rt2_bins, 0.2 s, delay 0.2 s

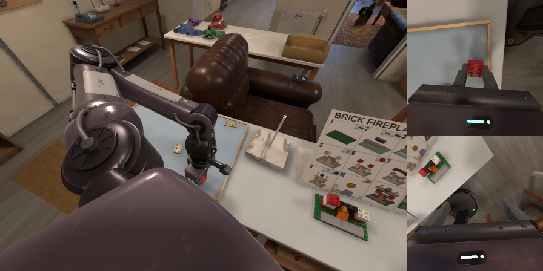R 470 -301 353, 4 -2 -100, -10 -100 1, 110. L 252 292 51, 0 0 -100, -95 -32 0, 30. Base. Head 54 50. Camera 98 63 635, 37 51 -77, 81 -59 0

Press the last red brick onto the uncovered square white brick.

0 129 128 128 128 128 128 0 157 105 137 129 128 136 254 128 128 128 128 128
